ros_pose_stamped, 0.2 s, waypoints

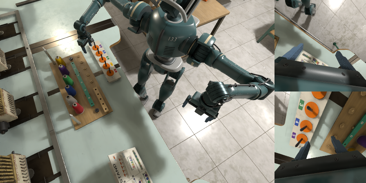R 270 -537 131, 0 0 -100, 97 26 0, 71. L 362 359 385, 0 0 -100, 0 100 0, 110. Base. Camera 735 272 1068, -38 -26 -89, -60 80 3
right_pose: {position: {x: 0.2703, y: -0.5368, z: 0.1313}, orientation: {x: 0.610, y: 0.793, z: -0.001, w: 0.001}}
right_gripper: {position: 0.0714}
left_pose: {position: {x: 0.3623, y: 0.3589, z: 0.3855}, orientation: {x: 0.000, y: 1.000, z: -0.001, w: 0.000}}
left_gripper: {position: 0.1100}
base: {forward: 0.0000, left: 0.0000, turn_left: 0.000}

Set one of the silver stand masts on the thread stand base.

right_pose: {position: {x: 0.2704, y: -0.5369, z: 0.1313}, orientation: {x: 0.609, y: 0.793, z: -0.002, w: 0.001}}
left_pose: {position: {x: 0.3625, y: 0.3587, z: 0.3855}, orientation: {x: 0.000, y: 1.000, z: -0.001, w: 0.000}}
base: {forward: 0.0002, left: 0.0009, turn_left: 0.110}
